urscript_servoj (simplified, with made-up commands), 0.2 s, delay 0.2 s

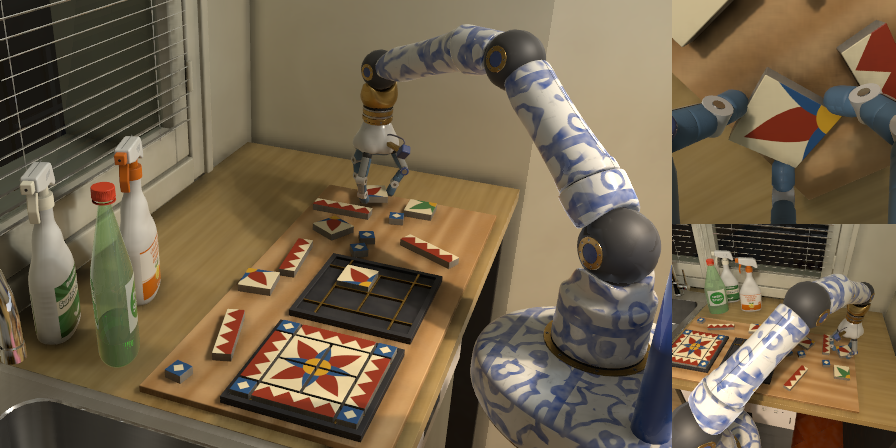R joints 31 48 15 66 -12 67 -54, 601 -225 40, 1 0 -100, 79 61 0, 59, tips 0 -35 146, 34 18 146, -34 19 147. Torso joints 526. Base. Camera -154 1077 725, 48 -75 -45, -83 -56 4
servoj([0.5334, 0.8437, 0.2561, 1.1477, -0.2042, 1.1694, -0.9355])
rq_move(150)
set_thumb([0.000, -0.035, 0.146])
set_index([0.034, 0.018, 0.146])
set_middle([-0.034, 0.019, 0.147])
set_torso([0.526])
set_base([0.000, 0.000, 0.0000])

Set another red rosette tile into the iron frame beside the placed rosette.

servoj([0.4903, 0.6320, 0.2496, 1.4141, -0.1842, 1.1069, -0.7875])
rq_move(175)
set_thumb([0.000, -0.030, 0.145])
set_index([0.025, 0.014, 0.145])
set_middle([-0.025, 0.015, 0.145])
